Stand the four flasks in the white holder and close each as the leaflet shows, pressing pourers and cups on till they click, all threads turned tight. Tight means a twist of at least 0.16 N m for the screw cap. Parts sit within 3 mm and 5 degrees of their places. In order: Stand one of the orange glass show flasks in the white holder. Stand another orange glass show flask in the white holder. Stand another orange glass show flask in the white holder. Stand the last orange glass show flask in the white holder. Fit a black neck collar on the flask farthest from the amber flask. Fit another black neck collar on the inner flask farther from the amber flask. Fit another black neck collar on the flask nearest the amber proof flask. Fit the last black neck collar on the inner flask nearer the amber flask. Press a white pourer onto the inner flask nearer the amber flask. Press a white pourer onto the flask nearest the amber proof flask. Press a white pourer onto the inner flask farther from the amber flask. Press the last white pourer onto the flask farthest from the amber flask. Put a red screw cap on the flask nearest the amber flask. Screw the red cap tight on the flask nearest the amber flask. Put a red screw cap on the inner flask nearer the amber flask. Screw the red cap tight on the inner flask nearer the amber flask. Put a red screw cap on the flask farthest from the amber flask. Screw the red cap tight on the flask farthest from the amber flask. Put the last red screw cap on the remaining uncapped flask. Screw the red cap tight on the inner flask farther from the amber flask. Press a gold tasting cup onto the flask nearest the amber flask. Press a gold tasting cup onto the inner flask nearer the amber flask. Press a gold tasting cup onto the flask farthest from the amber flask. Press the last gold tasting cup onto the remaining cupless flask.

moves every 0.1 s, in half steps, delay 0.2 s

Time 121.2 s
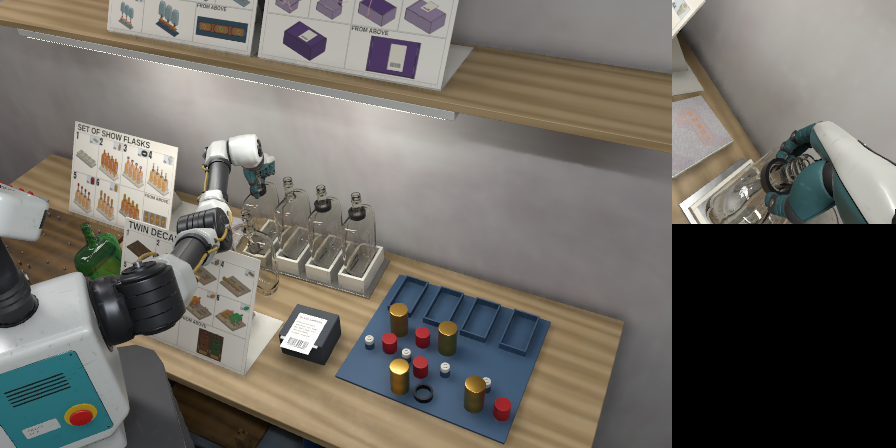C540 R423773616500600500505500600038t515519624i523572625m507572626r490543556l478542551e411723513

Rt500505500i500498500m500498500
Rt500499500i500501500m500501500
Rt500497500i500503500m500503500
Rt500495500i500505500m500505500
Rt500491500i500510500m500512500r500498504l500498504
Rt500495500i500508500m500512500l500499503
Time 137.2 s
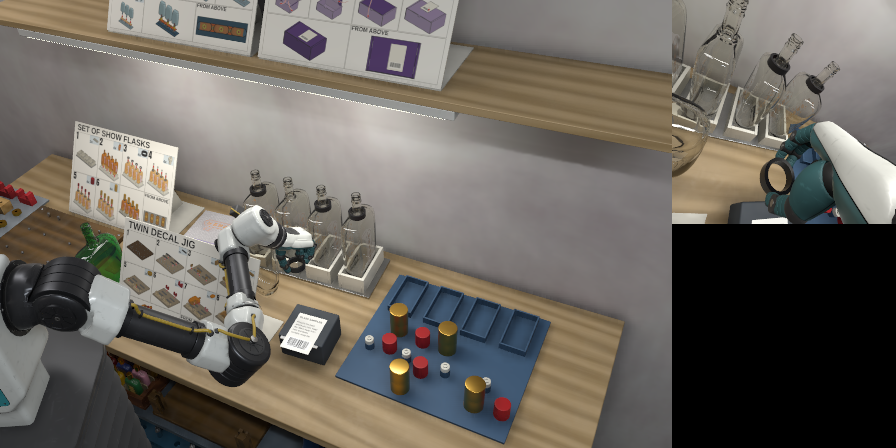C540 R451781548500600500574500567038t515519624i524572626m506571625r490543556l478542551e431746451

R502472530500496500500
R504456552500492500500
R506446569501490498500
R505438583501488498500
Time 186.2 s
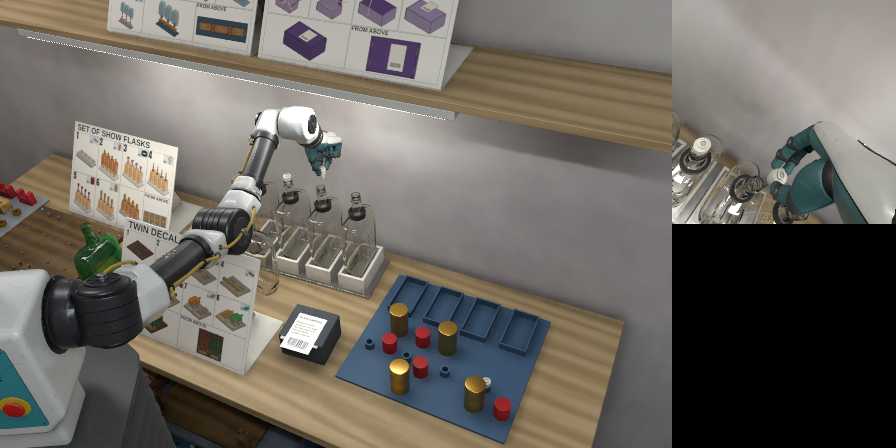C540 R470744594500600500543500590012t514532624i525558626m506560625r490543556l478542551e423714504

R485520496
R485528496
R493524497t504520493
R498522496
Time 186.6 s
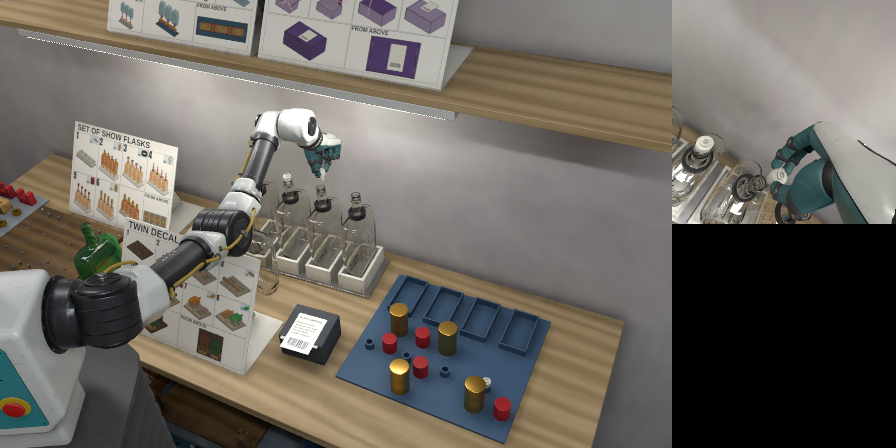C540 R469746594500600500542500591012t514532624i525558626m506560625r490543556l478542551e422716503

R498518496
R498516496
R498512496
R498506496
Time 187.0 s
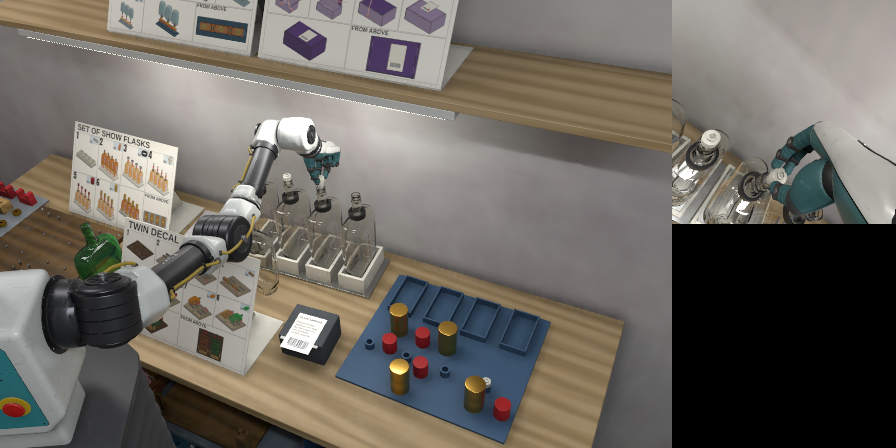C540 R468751594500600500542500591012t515532624i525559626m506560625r490543556l478542551e422719502

hold
hold
R498508496i496487495
R498518496
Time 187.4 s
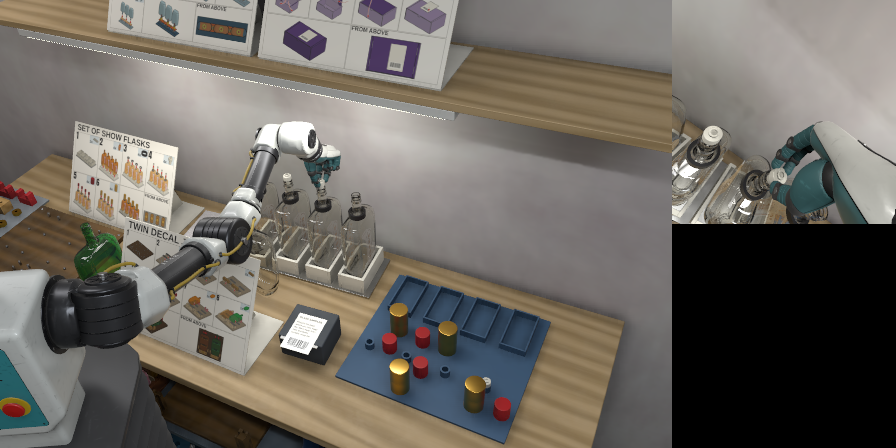C540 R468754594500600500542500591012t515532624i525559626m506560625r490543556l478542551e422720502

R495526496
R495524496
R497534495t505523492i498486495m500491496
R498540496t505526491i497485494m500490496
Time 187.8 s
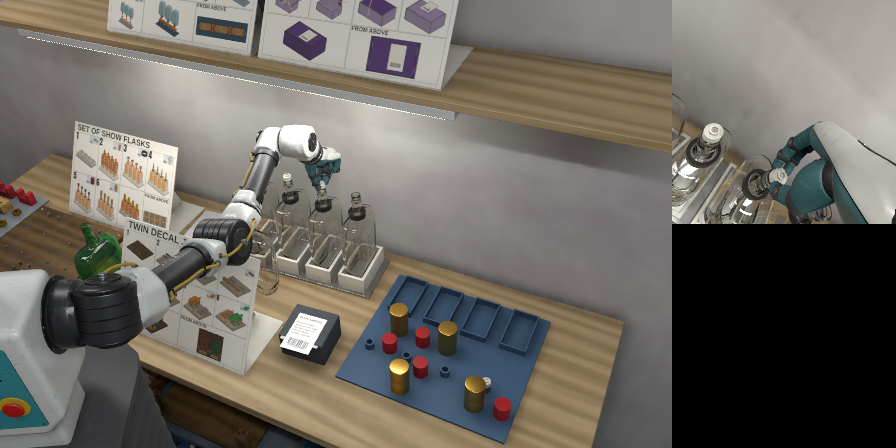C540 R468756594500600501542499591013t515531624i523559626m506560625r490543556l478542551e422720502

R498540496t503528489i497485494m499489495
R498536496
R498526496
R498514496
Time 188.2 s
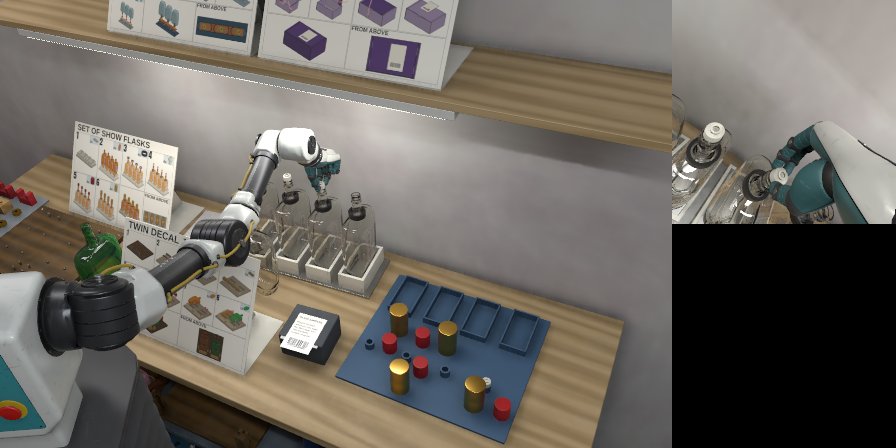C540 R468756594500600503542498591012t515532624i523558626m506559624r490543556l478542551e422720502

R498512496
R498512496
hold
hold
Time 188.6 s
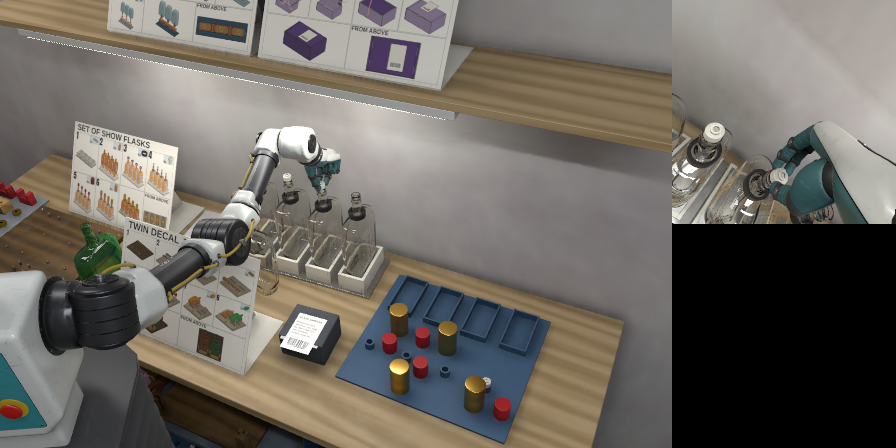C540 R468756594500600501542499591012t514532624i523558626m505559624r490543556l478542551e422720502

R497500495
R498490496
R498490496
hold
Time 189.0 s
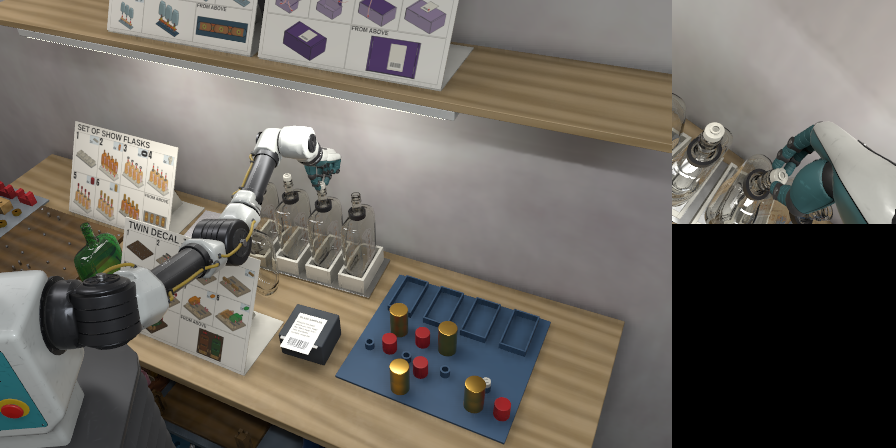C540 R468756594500600501542500591012t514532624i523558626m505560625r490543556l478542551e422720502

R497490495
hold
hold
R497494497t502514495i499492497m500494497
R497496497t500499500i500499500m500499500
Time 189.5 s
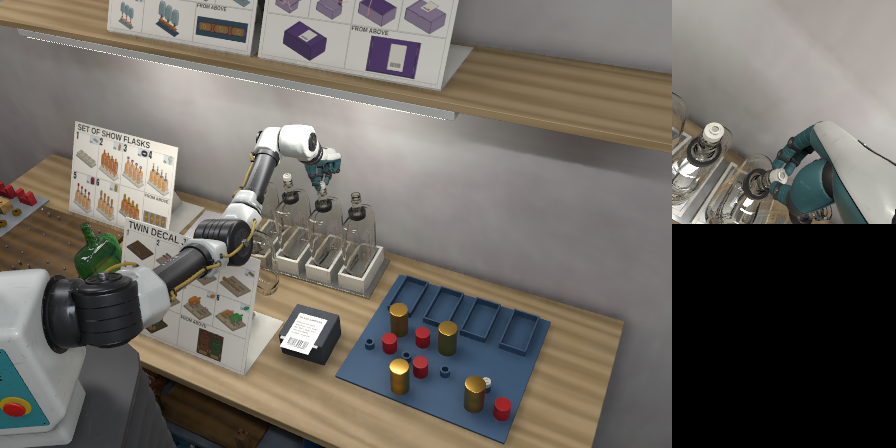C540 R468756594500600500542500591012t514532624i523559626m505560625r490543556l478542551e422721502

Rt500498500i500502500m500502500
Rt500497500i500504500m500505500
R497498495t500491500i500513500m500511500r500499502l500499501
Ri500513499m500510500r500500504l501497503
Rt501495500i500508499m501506500r500499504l500498505
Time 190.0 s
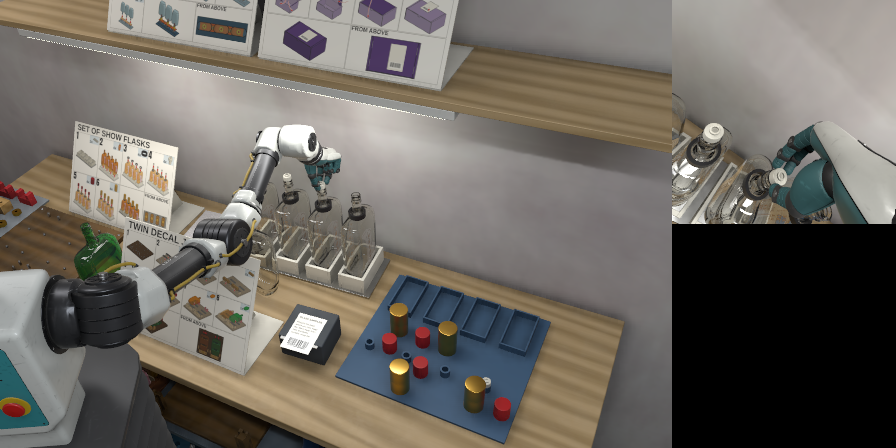C540 R468756594500600500542500591018t514529624i524561626m505562625r490543556l478542551e422720502

Rt501500500i500501500l500499503
Rr500497504l500500502
R497486497t500501500r500498504l500501503
R497470497r500499505
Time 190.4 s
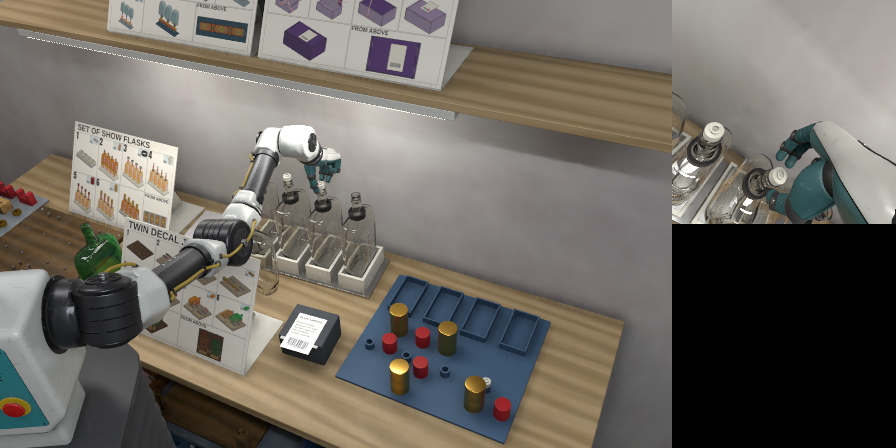C540 R468756594500600500542500591035t515522624i524572625m506571625r490542560l478539555e422721502

R497456497r500500502l500500503
R498454496r500500502
R498464496
R497480495l501500501
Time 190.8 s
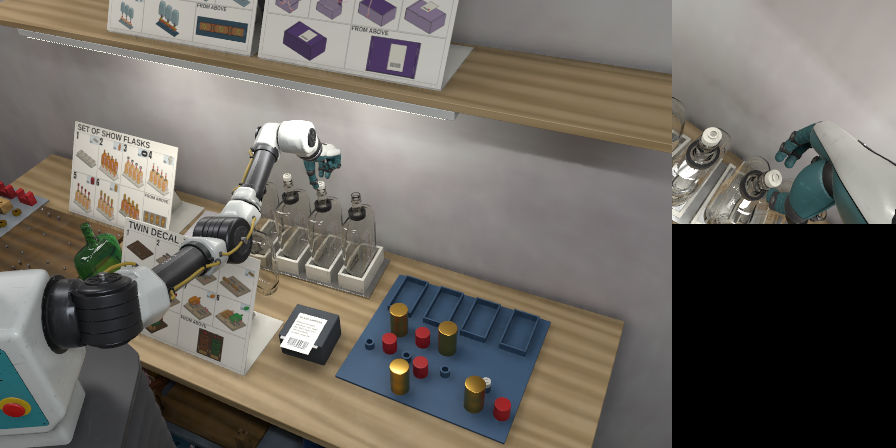C540 R468752594500600500542500591033t515522624i524571626m506571625r490540565l478540558e422719502

hold
hold
hold
B499499500
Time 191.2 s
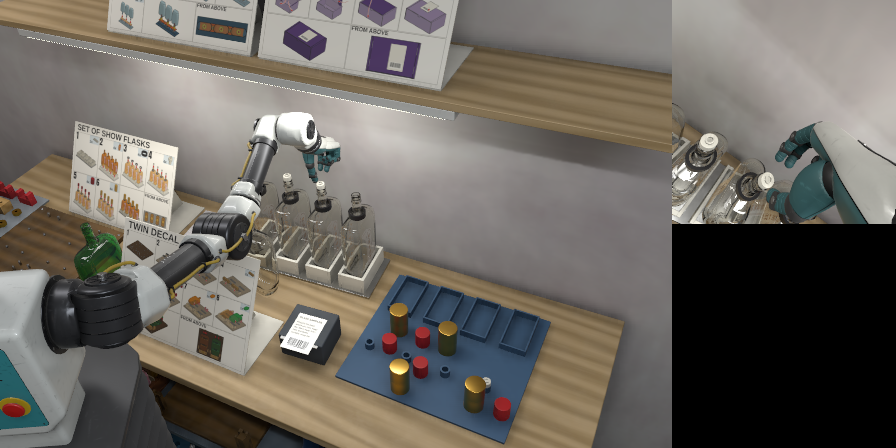C540 R468748594500600500542500591033t515522624i524571626m506571625r490540566l479539560e422717503

B497495502
B493490504
B489485506
B486481508
B484477510
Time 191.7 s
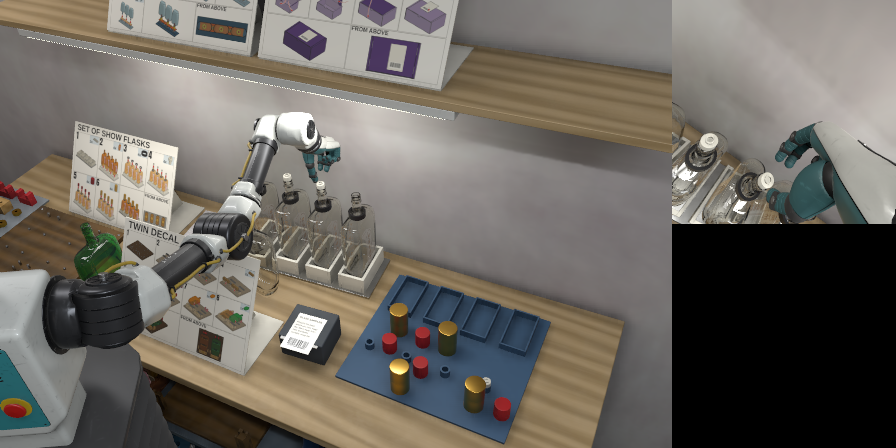C540 R468747594500600500542500591033t515522624i524571626m506571625r490540566l479539560e424717502

B481472512
B478469513
B476467514
B476465514
